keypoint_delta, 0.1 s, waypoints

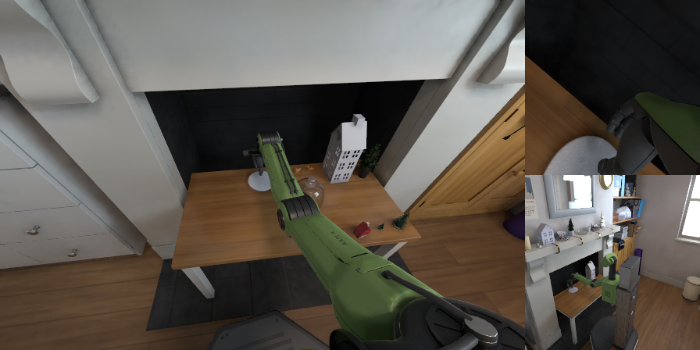R -15 571 613, 2 100 -9, -24 9 97, 39, tips 15 20 125, 24 74 125, 6 74 125, -10 40 66. Base. Head -14 45. Camera 606, 0 70 71, 100 0 0

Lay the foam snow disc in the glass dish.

R500517499499501505502499496t500500500i500500500m500500500r500500500 B500500500 E500499
